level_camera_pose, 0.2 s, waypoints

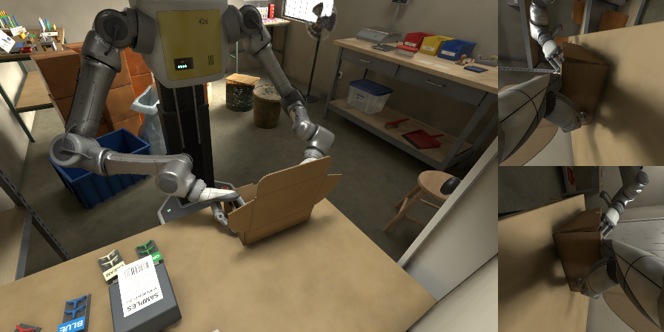R -15 586 439, 44 67 -59, 85 -10 52, 5, tips 17 43 132, 22 63 135, 6 64 134, -11 65 131. L 194 588 539, 19 69 -70, 93 10 35, 5, tips 18 -44 132, 23 -64 134, 7 -65 134, -11 -65 131. Base. Camera 618, 2 63 78, 100 -3 0
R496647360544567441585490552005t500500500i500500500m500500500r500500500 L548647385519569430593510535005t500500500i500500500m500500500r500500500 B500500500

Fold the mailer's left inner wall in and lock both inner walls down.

R497650360545565439585491552004t500501500i499501500m500501500r500501500 L548650385520565427594509533005t500499499i499499500m500499500r500499500
